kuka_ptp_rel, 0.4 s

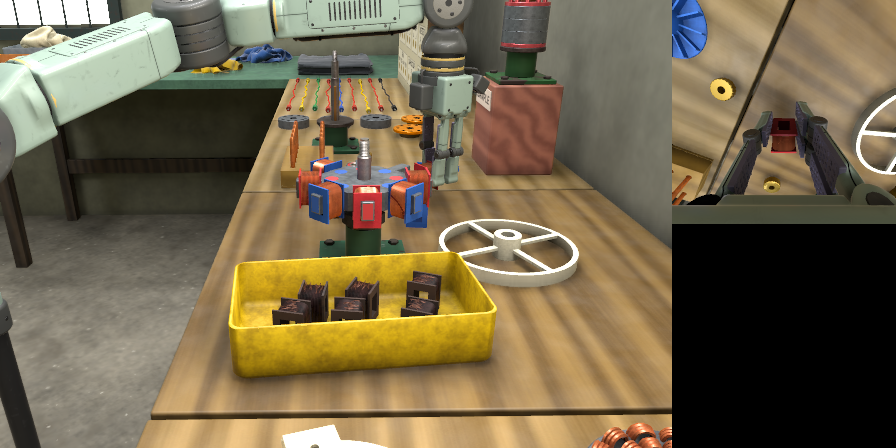R joints -67 104 93 64 76 94 -33, 754 357 54, 0 0 -100, 58 -81 0, 29. Torso joints 561. Base. Camera 708 -534 328, -12 92 -38, 99 12 -1

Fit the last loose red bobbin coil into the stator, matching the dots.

PTP_REL {A1 -5.34, A2 3.06, A3 -1.49, A4 10.90, A5 -3.26, A6 -0.61, A7 -21.75}
GRIP(20.1)
